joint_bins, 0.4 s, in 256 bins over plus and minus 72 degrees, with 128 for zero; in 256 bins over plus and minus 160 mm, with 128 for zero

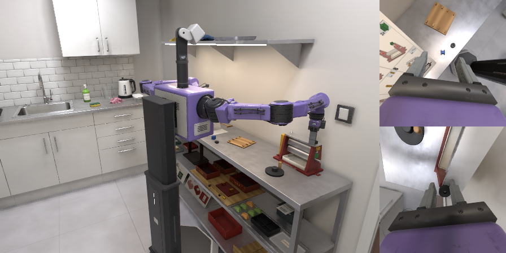R joints 113 74 64 83 63 105 -137, 507 -508 189, 0 0 -100, 94 34 0, 34. L joints 104 89 81 129 90 74 -53, 424 232 233, 21 -54 -82, -93 -36 0, 72. Torso joints 824. Base. Camera -702 -1053 691, 57 75 -33, 80 -61 -2

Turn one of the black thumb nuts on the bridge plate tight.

126 121 128 117 132 126 125 89 128 128 128 127 128 128 127 196 128 128 128 128
